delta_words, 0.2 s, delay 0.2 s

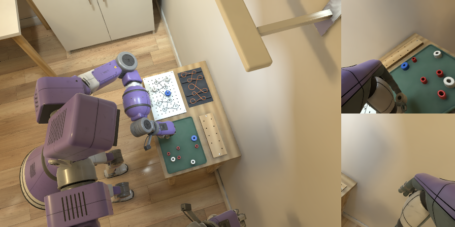R 157 896 -40, 0 100 0, 96 0 27, 96, tips 15 -12 123, 21 106 124, 4 106 125, -13 107 122. L -13 1229 316, 0 100 0, -96 1 -28, 8, tips 15 -30 124, 15 -61 125, 6 -44 64, -10 -41 57. Base. Camera 1298, 0 94 33, 100 0 0

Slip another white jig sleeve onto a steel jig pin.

R right 0 tipaway 0 L left 23 away 95 tipaway 0 close 8t501488497i502512496m500499499r500499499
